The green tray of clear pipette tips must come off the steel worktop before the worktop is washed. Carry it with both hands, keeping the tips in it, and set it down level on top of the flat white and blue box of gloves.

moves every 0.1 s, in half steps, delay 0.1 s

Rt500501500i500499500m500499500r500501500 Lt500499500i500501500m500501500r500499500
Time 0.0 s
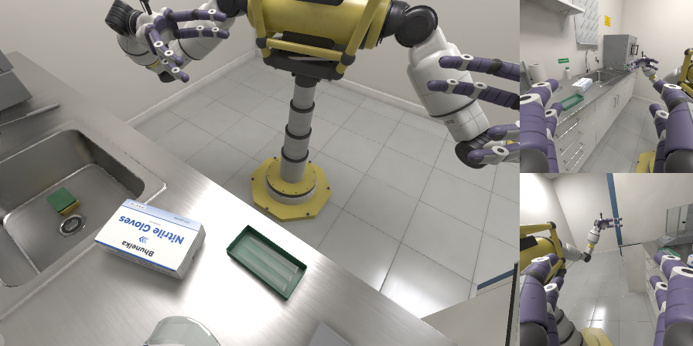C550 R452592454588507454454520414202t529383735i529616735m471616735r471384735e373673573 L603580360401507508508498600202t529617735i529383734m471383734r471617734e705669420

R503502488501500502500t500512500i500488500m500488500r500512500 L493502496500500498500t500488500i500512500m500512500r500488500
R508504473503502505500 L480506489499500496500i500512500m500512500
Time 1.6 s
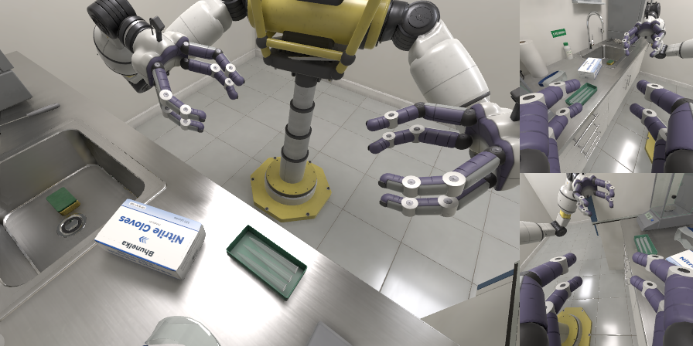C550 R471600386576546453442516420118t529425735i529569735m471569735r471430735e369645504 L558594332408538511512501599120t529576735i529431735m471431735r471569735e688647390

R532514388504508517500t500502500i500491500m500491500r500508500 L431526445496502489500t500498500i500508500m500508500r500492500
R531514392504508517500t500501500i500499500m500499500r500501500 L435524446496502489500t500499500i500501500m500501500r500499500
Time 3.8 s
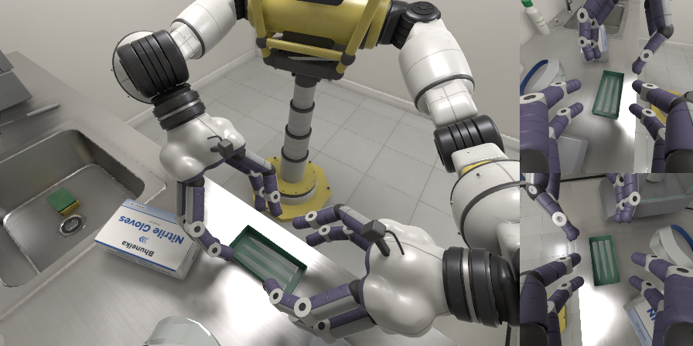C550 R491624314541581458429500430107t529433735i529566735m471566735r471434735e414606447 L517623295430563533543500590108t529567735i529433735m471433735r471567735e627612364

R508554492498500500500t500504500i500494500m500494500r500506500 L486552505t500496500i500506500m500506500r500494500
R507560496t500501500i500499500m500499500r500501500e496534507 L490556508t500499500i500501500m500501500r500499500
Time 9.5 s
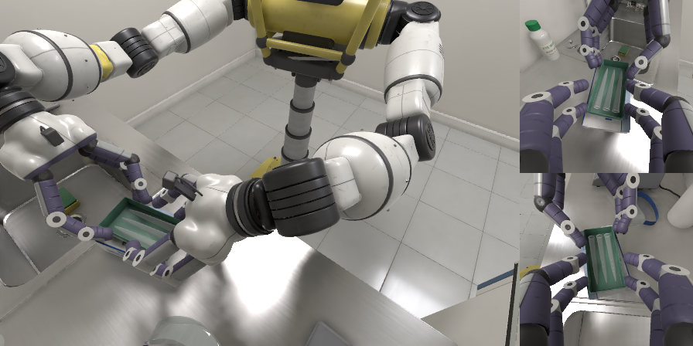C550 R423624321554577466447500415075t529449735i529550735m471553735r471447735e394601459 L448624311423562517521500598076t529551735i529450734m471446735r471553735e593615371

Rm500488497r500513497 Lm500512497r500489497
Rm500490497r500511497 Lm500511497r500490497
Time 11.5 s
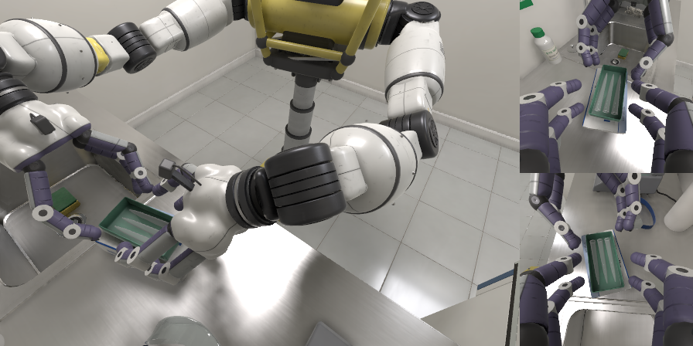C550 R423616322554577466447500415105t529435735i529565735m471565734r471435734e393596459 L449616311423562516520500598107t529566735i529433734m471435734r471566735e593611371

R495440575t500489500i500511500m500511500r500489500 L563438537t500511500i500490500m500489500r500511500e550512487
R494454587 L574454542e562526488
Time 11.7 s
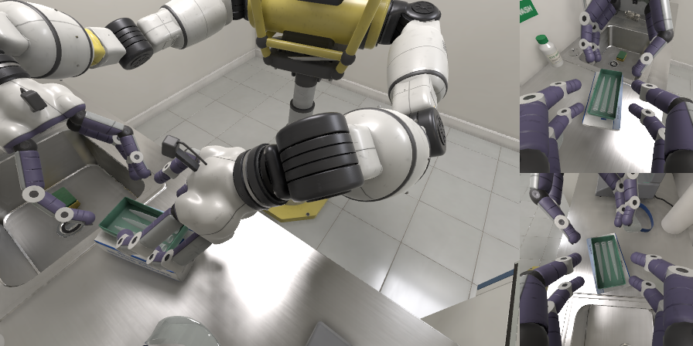C550 R423608327553577465446499416105t529434735i529565735m471565734r471435734e390595461 L453607314423562515520500598107t529566735i529433734m471434734r471566735e597610369

R494466595t500492500m500509500 L582466546t500508500r500509500
R496474598 L585474549
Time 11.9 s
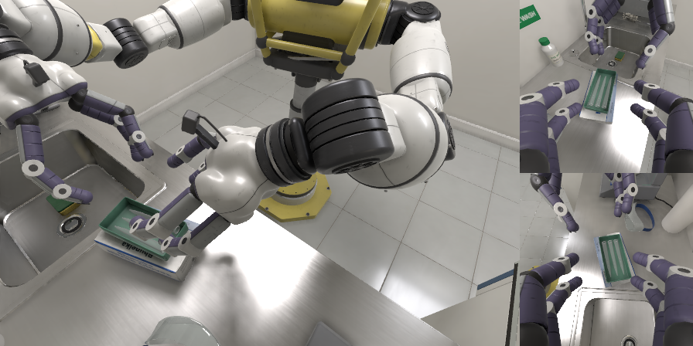C550 R422602336552577464446498416121t529426735i529573735m471573735r471427735e383597467 L460602318423562514518501598122t529574735i529427734m471427734r471573735e604613368

R494480597 L585482549
R493484591 L580486545
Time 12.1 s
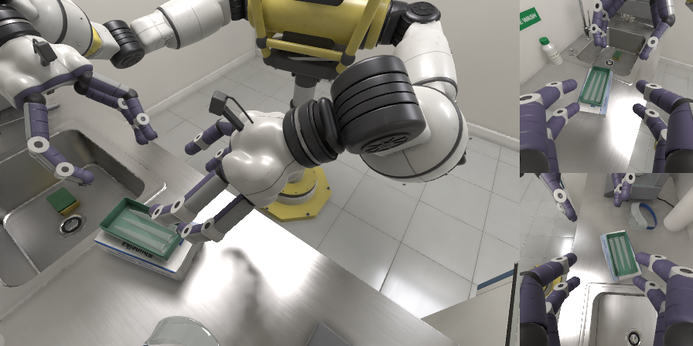C550 R422599346552577464445497416125t529424735i529576735m471576734r471424734e377601474 L469599323422562513518501598126t529576735i529424734m471424734r471576735e612616367

R494490577 L565492538
R497496557e476506531 L549496528
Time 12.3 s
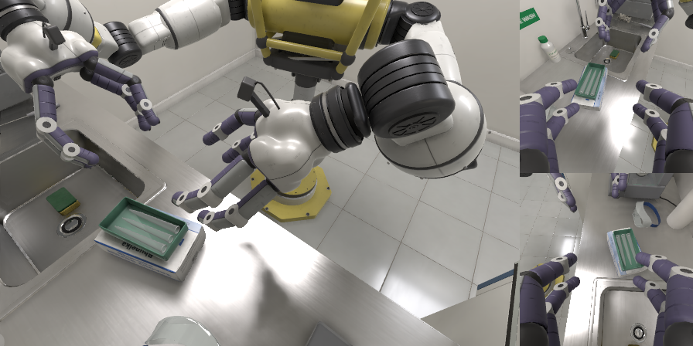C550 R421597355552577463445497417126t529424735i529576735m471576734r471424734e372604480 L477597328422561513518502598127t529576735i529424734m471424734r471576735e620620366

R499500533 L527500517
L511500505
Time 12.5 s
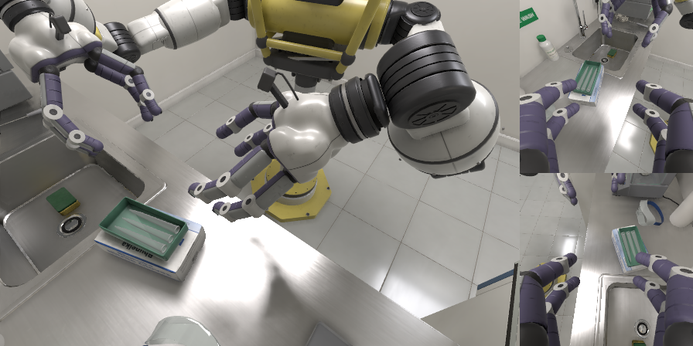C550 R421597362552577463445497416126t529424735i529576735m471576734r471424734e368606484 L483596331422561514518501598127t529576735i529424734m471424734r471576735e624621366

L502502500
hold
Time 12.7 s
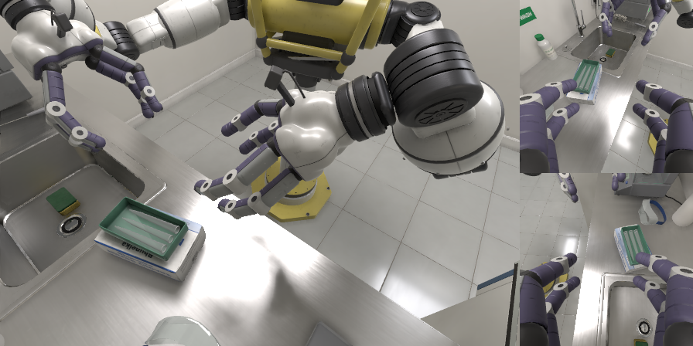C550 R421596364553577465446498416126t529424735i529576735m471576734r471424734e368605485 L484596332422561515519501598127t529576735i529424734m471424734r471576735e625621366

hold
hold
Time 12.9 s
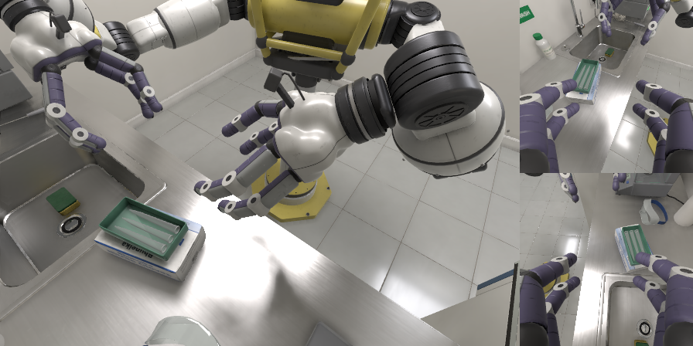C550 R421597363554577466447499415126t529424735i529576735m471576734r471424734e368605485 L484596332423562516520500598127t529576735i529424734m471424734r471576735e625621366

R500500502
L500500500
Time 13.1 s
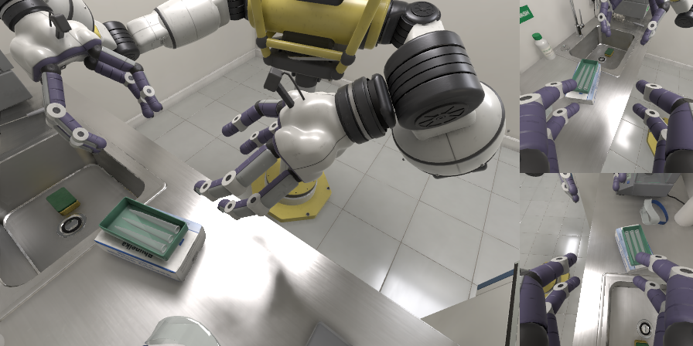C550 R421597364554577466447500415126t529424735i529576735m471576734r471424734e368605484 L484596332423562516520500598127t529576735i529424734m471424734r471576735e625621366

hold
hold
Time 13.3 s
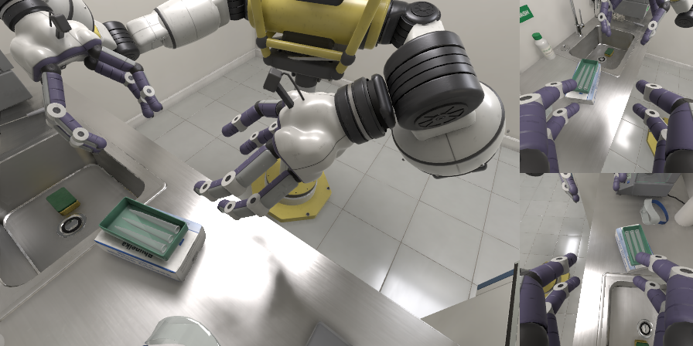C550 R421597364554577466447500415126t529424735i529576735m471576734r471424734e368605485 L484596332423562516520500598127t529576735i529424734m471424734r471576735e625621366

hold
hold
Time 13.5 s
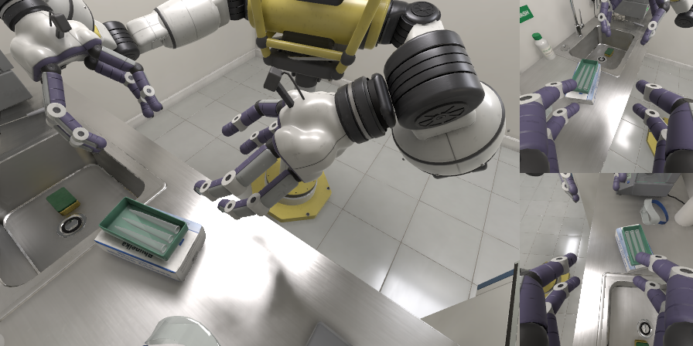C550 R421597364554577466447500415126t529424735i529576735m471576734r471424734e368605485 L484596332423562516520500598127t529576735i529424734m471424734r471576735e625621366

hold
hold
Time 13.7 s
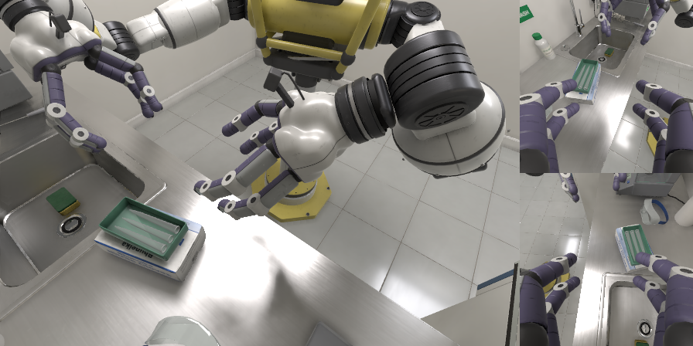C550 R421597364554577466447500415126t529424735i529576735m471576734r471424734e368605485 L484596332423562516520500598127t529576735i529424734m471424734r471576735e625621366

hold
hold
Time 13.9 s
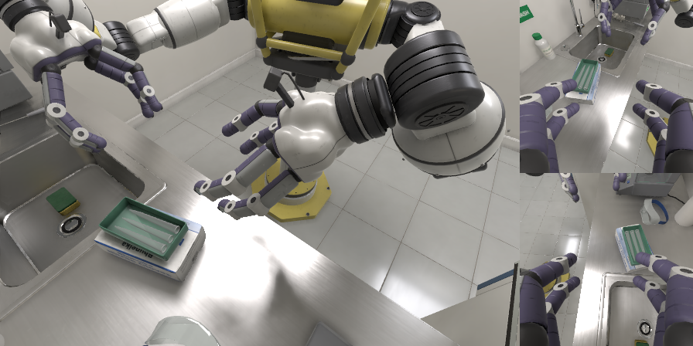C550 R421597364554577466447500415126t529424735i529576735m471576734r471424734e368605485 L484596332423562516520500598127t529576735i529424734m471424734r471576735e625621366

done
